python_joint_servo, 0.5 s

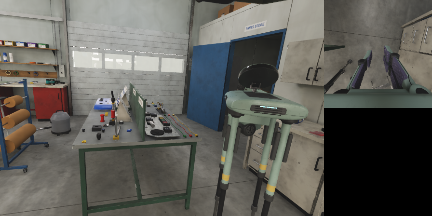R joints 61 115 -58 110 -69 98 21, 662 30 260, 31 2 -95, 60 -78 18, 31. Torso joints 595. Base. Camera -1227 281 629, 93 28 -23, 30 -95 6
arm.servo_j([1.057, 2.012, -1.008, 1.926, -1.208, 1.710, 0.359])
arm.gripper.move(0.031)
torso.move(0.595)
base.move(0.000, 0.000, 0.000)

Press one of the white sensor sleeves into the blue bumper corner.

arm.servo_j([1.056, 2.012, -1.009, 1.925, -1.209, 1.710, 0.359])
base.move(0.012, -0.008, 0.023)
